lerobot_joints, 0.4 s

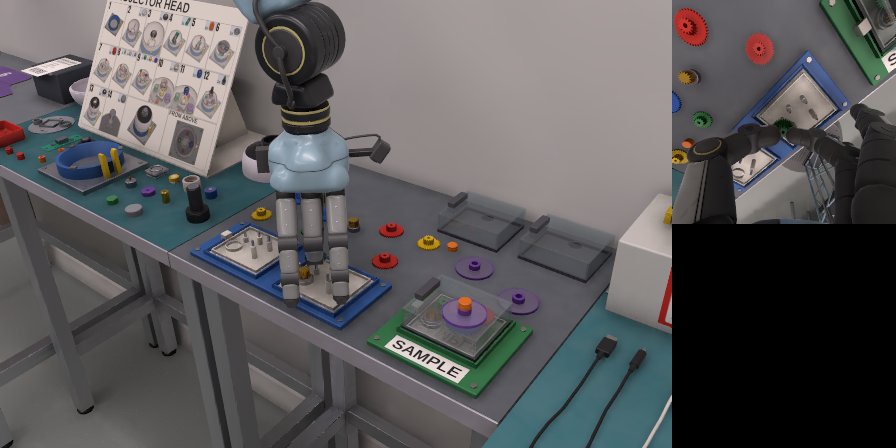R joints 17 50 -37 122 59 29 62, 397 -399 849, -6 -1 -100, -95 -32 6, 6, tips 0 -16 158, 30 95 176, 0 13 160, -30 95 177. Torso joints 582. Camera -315 -661 1348, 81 26 -52, 28 -96 -5
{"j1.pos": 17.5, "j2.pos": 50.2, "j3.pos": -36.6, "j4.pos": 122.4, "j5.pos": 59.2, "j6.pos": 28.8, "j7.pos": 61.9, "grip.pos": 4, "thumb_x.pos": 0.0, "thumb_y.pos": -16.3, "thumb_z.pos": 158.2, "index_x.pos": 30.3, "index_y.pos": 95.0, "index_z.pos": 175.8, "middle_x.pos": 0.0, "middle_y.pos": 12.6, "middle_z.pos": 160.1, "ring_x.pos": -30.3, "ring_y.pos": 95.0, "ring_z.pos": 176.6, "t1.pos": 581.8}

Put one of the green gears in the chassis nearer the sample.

{"j1.pos": 19.1, "j2.pos": 50.5, "j3.pos": -34.7, "j4.pos": 122.6, "j5.pos": 61.1, "j6.pos": 27.3, "j7.pos": 59.9, "grip.pos": 0, "thumb_x.pos": 0.0, "thumb_y.pos": -11.5, "thumb_z.pos": 155.7, "index_x.pos": 30.3, "index_y.pos": 94.9, "index_z.pos": 175.9, "middle_x.pos": 0.0, "middle_y.pos": 4.8, "middle_z.pos": 156.1, "ring_x.pos": -30.3, "ring_y.pos": 94.9, "ring_z.pos": 176.7, "t1.pos": 581.8}
